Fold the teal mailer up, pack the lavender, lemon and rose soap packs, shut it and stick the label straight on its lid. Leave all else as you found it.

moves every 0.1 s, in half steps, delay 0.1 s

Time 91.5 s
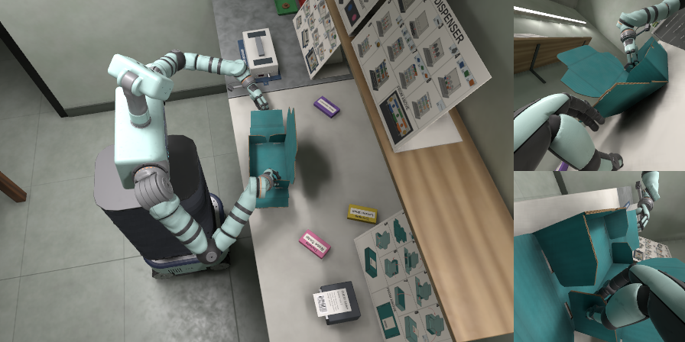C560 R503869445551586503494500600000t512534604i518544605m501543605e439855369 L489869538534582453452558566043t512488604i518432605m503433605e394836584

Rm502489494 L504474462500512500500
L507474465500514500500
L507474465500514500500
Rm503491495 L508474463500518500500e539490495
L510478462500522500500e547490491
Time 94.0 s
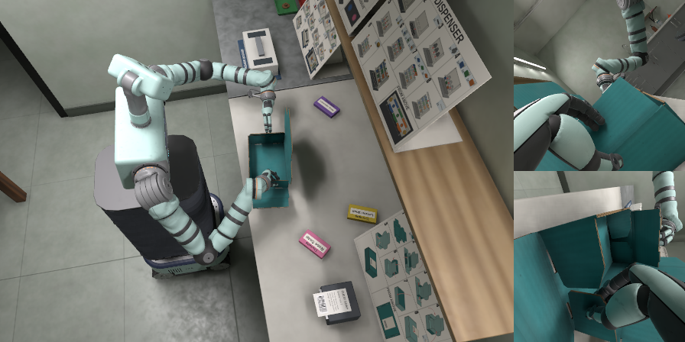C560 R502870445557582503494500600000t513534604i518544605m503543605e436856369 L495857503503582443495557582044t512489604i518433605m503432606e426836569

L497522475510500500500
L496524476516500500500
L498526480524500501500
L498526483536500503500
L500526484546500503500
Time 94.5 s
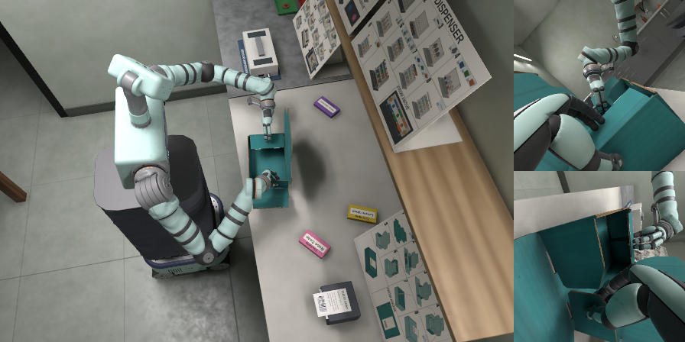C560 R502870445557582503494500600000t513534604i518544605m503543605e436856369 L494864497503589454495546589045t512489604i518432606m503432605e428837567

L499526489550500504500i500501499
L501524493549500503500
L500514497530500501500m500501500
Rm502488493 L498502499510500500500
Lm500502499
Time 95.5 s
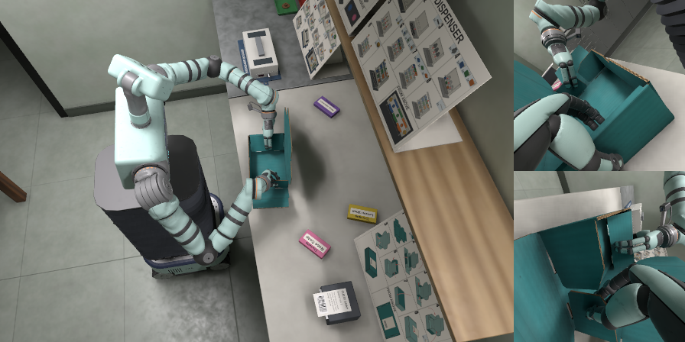C560 R502870445557582503494500600000t512534604i518544605m502543605e436856369 L495871495501600495495505600044t512489604i518432605m504432605e438827564

L500512500514500501500t500494500i500505500m499502500
L499510502512500501500t501493499i500506500m499503500
Rt506535478 L500508503510500500500
L498506503t501492499i500505500m500503500
L498502503t500491499i500505500m500503500
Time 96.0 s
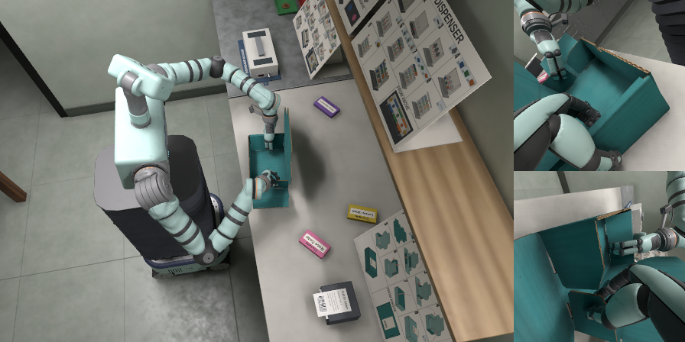C560 R502870445557582503494500600000t512534604i518544605m502543605e436856369 L495874496500600508496492600037t513485604i518436605m503434605e441825562

Lt500490499i500506500m500504500
L498498503t500490499i500507499m500504500
L498498503496500499500t500488498i500508498m500504499
L498496503493500499500t501488497i500509498m500504499
L499496504490500500500t501487497i500509498m500504499
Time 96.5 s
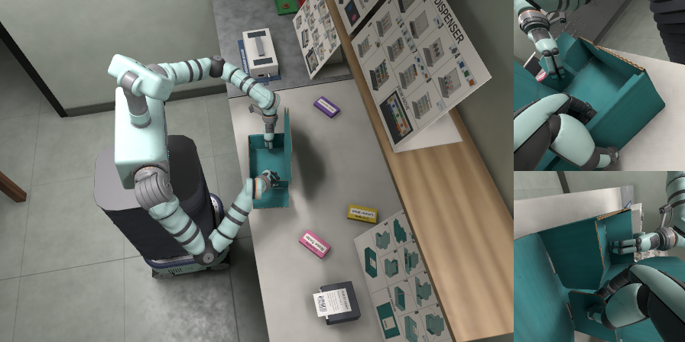C560 R502870445557582503494500600000t512534604i518544605m501543605e436856369 L495875497500600508495492600027t513480604i518441605m503439605e440825563

L499496504486500499500t501487497i499509498m500504500
L499496504486500499500t501486497i499511498
L498496503486500499500t501485496i499511497m500505499
L498496503484500500500t502484495i500513496m500506498
L499496504483502499500t502483495i500514496m500507498
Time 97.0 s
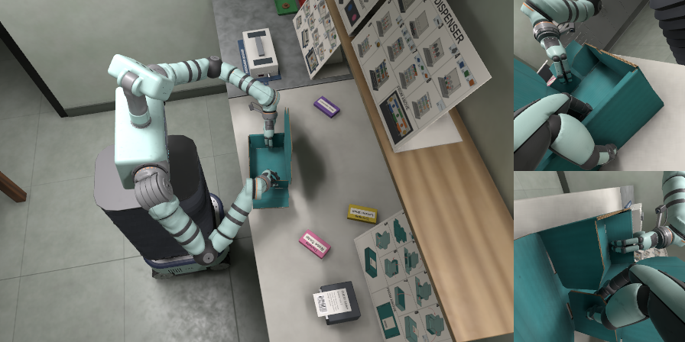C560 R502870445557582503494500600000t512534604i518544605m501543605e436856369 L495874498500600496495504600022t512476604i517442605m503441605e437828565

L499496504481500498500t502483495i500515496
L498494506483500499500t502482494m501507497
L498496506483500499500t502481493i499517494m501508497
L499496504486500499500t502480493i499518494m500509497
hold
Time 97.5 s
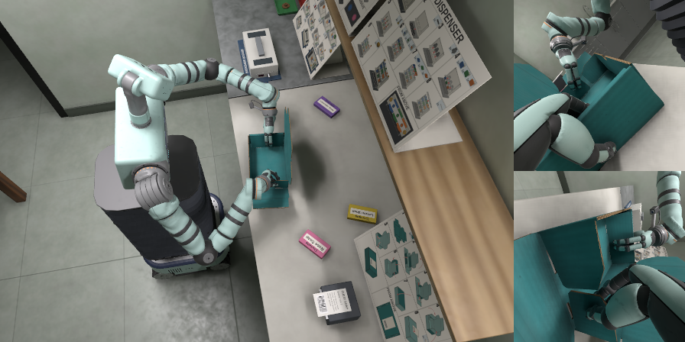C560 R502870445557582503494500600000t512534604i518544605m501543605e436856369 L495874499501598479496521598017t513473603i518444605m504443604e433832566

Lt502480493i499517494m500508498
Lt502480492i499517493m500507497
Lt502479491i499517493m501507497
Rt505534479i498475485m503488493 Lt502480491m500505498
L498498499503500500500t502479490i499516493
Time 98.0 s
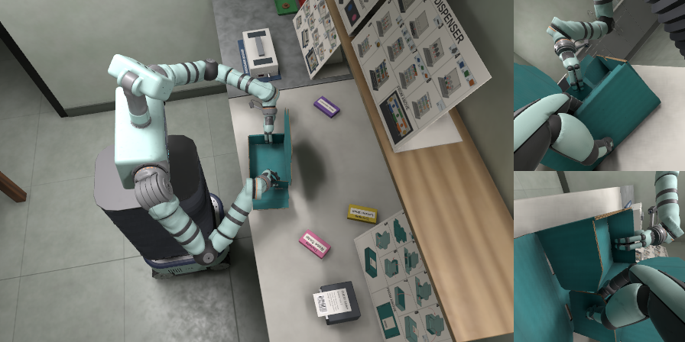C560 R502870445557582503494500600000t512534604i518544605m502542605e436856369 L495874499501597477496524597005t513468602i518451604m503450603e432833566

L496500502514500501500t502481492i498514495m500505499
L498504503527500501500t501486494i497511495m500504499
L498504499532500502500t500489496i496510496m500503499
L498504499529500502500t500491497i499509497
L500506500520500500500t501492498m500502500
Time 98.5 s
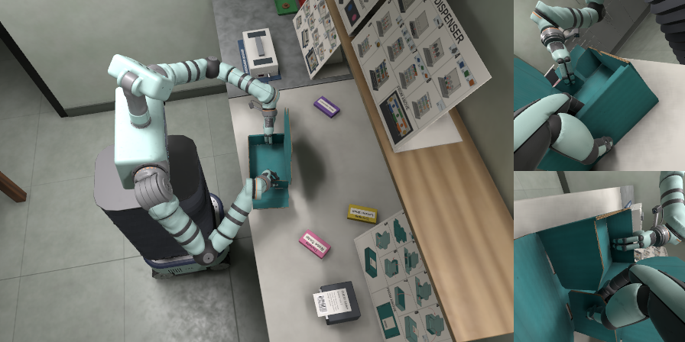C560 R502870445557582503494500600000t512534604i517544605m503543605e436856369 L495875500500600493496507600005t513467602i517451604m503450603e436829566

L499508502513500500500t501493498i500508497
hold
L499510504i500507497
Lt500494498
Li499506498
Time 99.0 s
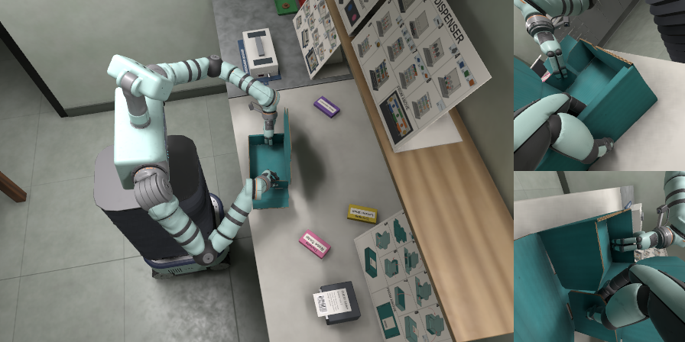C560 R502870445557582503494500600000t512534604i517544605m503543605e436856369 L495875500500600503495497600005t513468603i518451604m503450604e438826564

hold
Lt500495498
Rt503524488i499483491m501492495 Lt501489496i500510497m501504498
Rt501506498i500496498m500498499 Lt503478489i500517492m501508496
Rt500499500i500501500m500501500 Lt504473485i499521490m501509495
Rt500499500i500501500m500501500 L498506503t503472485i497522489m500510495
Rt500499500i500502500m500502500 Li494520490
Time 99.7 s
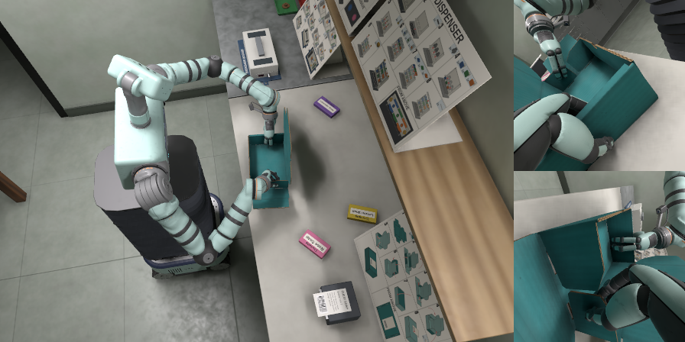C560 R502870445556582503494500600000t512532604i517545605m502544606e436856369 L495875500500600503495497600003t514467603i521452604m504451603e438826564

Rt500498500i500502500m500502500 Li497521490
Rt501494500i500507500m500508500
Rt501487500i500511500m501513500
Rt501484500i500515500m501514500
Rt500484500i500516500m501516500
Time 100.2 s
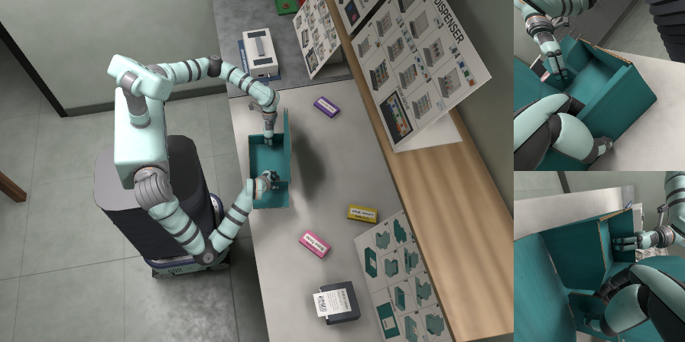C560 R502870445556583503494500600018t513524605i517554605m503554605e436856369 L495875500500600503495497600003t512467603i518452604m503451603e438826565

Rt500490500
hold
hold
hold
hold
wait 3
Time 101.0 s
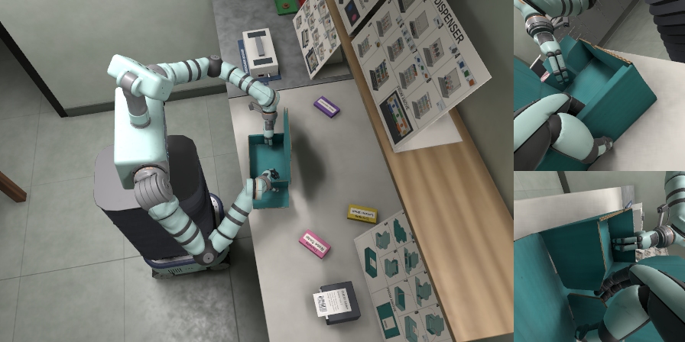C560 R502870445556583503494500600044t513511605i517568605m503568605e436856369 L495875500500600503495497600003t512467603i518452604m503451603e438826565

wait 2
R500490500 L499508502
R498466499502502501500e511494499 L500510503
R496446492505504504500e516486492 L500510503
R489440479512508507500e506484477
R483440464523512513500e486486463
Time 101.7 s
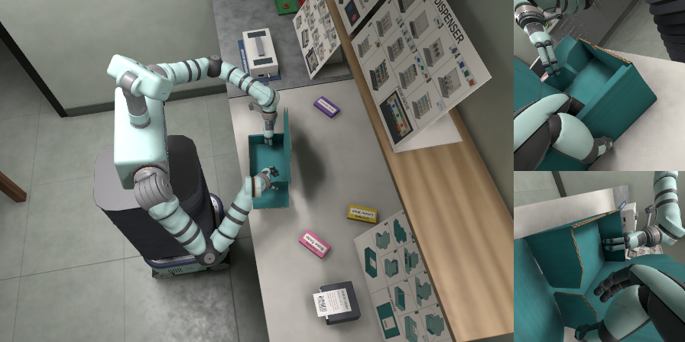C560 R501862443555584504497497600044t513511605i517568605m503568605e438855368 L495875500500600503495497600003t512467603i518452604m503451603e438826564

R475442447534518519500
R471446434540524524500
R468456427541524525500
R474470423541524522500e418506461
R486494418540522521500e412514476
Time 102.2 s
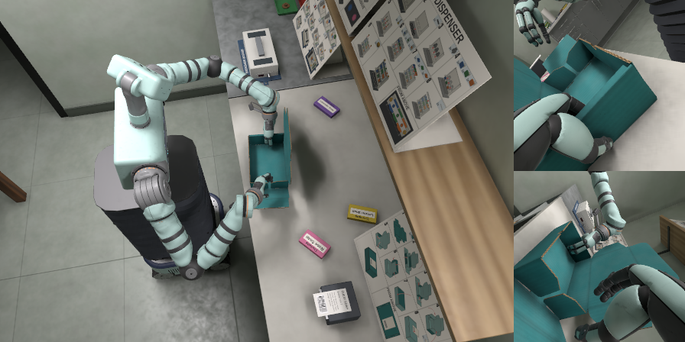C560 R493848427541588525519465592044t513511605i517568605m503568605e427851355 L495875500500600503495497600003t512467603i518452604m503451603e438826564

R495518415535520520500e416514487
R501532414531520519500e426514498
R503538421528518517500e439514506
R503542441521512512500
R501544463512508507500
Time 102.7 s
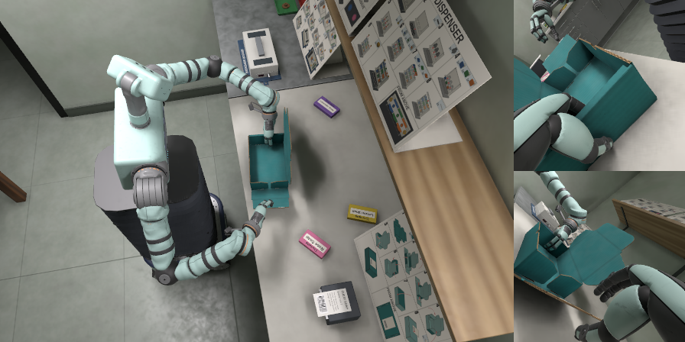C560 R492855405532583546542444572044t513511605i517568605m503568605e406855352 L495875500500600503495497600003t512467603i518452604m503451603e438827564

R502544484505506504500
R501546498
R499544504
R499538504
R500520503
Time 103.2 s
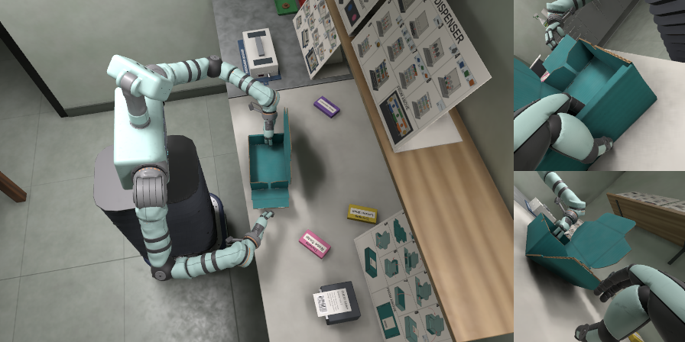C560 R492867402532582548545442568044t513511605i517568605m503568605e400859357 L495875500500600503495497600003t512467603i518452604m503451603e438827564

hold
Lt504473485i499521489m501510495
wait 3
R500498503
hold
R500498503
hold
hold
R501490521500494500500
